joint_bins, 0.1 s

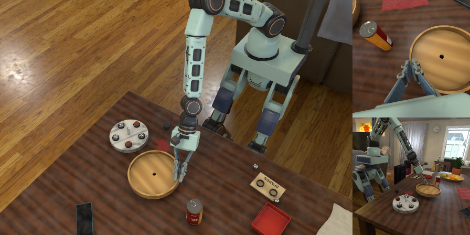R joints 26 55 26 104 28 -5 117, 650 4 58, 52 18 -84, 33 -94 0, 6. Torso joints 334. Camera 1171 373 1147, -52 -38 -76, -58 81 -1

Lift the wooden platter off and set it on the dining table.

128 132 129 127 127 126 127 1 128
